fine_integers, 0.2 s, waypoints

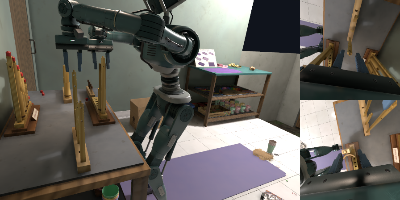R 397 104 288, -2 34 -94, 100 3 -1, 46. L 526 213 301, 0 0 -100, 100 1 0, 34. Base. Camera 563 1011 456, -40 -85 -33, -91 40 8
39675,10404,28760,-19943,-20595,-3411,4624,52557,21314,30056,-22060,-22319,30,3409,0,0,0

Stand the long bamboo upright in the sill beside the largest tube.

39691,10408,28774,-19946,-20584,-3404,4846,52458,21300,28028,-22057,-22304,33,3408,-9,20,3
